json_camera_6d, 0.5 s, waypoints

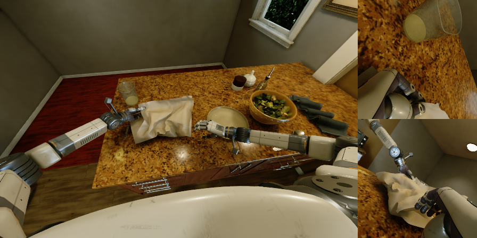R 122 82 686, -62 30 72, -69 -64 -32, 61, tips 15 9 125, 21 85 125, 4 85 125, -12 85 122, -28 87 109. L -227 -70 759, 83 -34 44, 46 0 -89, 0, tips 14 -41 125, 20 -51 126, 5 -48 126, -12 -47 122, -28 -90 109. Base. Head -9 53. Camera 1597, 0 -60 -80
{"right": {"position": [0.122, 0.082, 0.686], "rotation": [-0.367, 0.702, -0.610, -0.693, -0.644, -0.325], "gripper": 0.061, "thumb": [0.015, 0.009, 0.125], "index": [0.021, 0.085, 0.125], "middle": [0.004, 0.085, 0.125], "ring": [-0.012, 0.085, 0.122], "little": [-0.028, 0.087, 0.109]}, "left": {"position": [-0.227, -0.070, 0.759], "rotation": [-0.304, -0.940, -0.155, 0.465, -0.004, -0.885], "gripper": 0.000, "thumb": [0.014, -0.041, 0.125], "index": [0.020, -0.051, 0.126], "middle": [0.005, -0.048, 0.126], "ring": [-0.012, -0.047, 0.122], "little": [-0.028, -0.090, 0.109]}, "base": [0.000, 0.000, 0.000], "head": [-0.159, 0.926]}

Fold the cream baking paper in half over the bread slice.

{"right": {"position": [0.118, 0.090, 0.685], "rotation": [-0.342, 0.749, -0.568, -0.720, -0.597, -0.354], "gripper": 0.061, "thumb": [0.015, 0.008, 0.124], "index": [0.021, 0.085, 0.125], "middle": [0.004, 0.085, 0.125], "ring": [-0.012, 0.085, 0.122], "little": [-0.027, 0.087, 0.109]}, "left": {"position": [-0.226, -0.070, 0.759], "rotation": [-0.304, -0.940, -0.155, 0.465, -0.005, -0.885], "gripper": 0.000, "thumb": [0.017, -0.059, 0.117], "index": [0.020, -0.038, 0.121], "middle": [0.004, -0.043, 0.123], "ring": [-0.012, -0.047, 0.122], "little": [-0.027, -0.090, 0.109]}, "base": [0.000, 0.000, 0.000], "head": [-0.161, 0.926]}
